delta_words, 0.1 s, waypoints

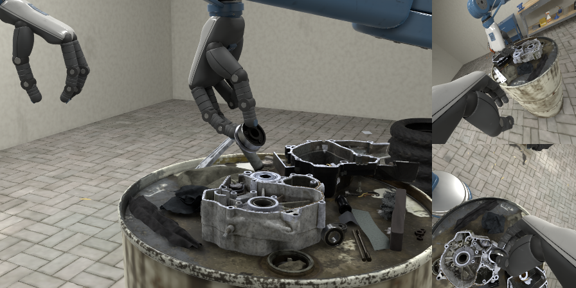R 47 202 869, 49 79 -38, -58 61 54, 16, tips 21 49 176, 34 87 177, 10 86 178, -14 61 79, -31 59 72. L -339 171 1004, 0 100 -1, -99 0 -10, 38, tips 21 -37 177, 30 -96 178, 6 -97 178, -18 -97 173, -39 -100 155. Camera 366, 0 27 96, 100 0 0

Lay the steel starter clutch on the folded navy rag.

R left 43 down 11 away 5 tipnear 6 ccw 11 tipright 6 close 15t502528490i498486495m498487494r500500500l501499500 L right 0 tipaway 0 open 1t500500500m500500499l500500500
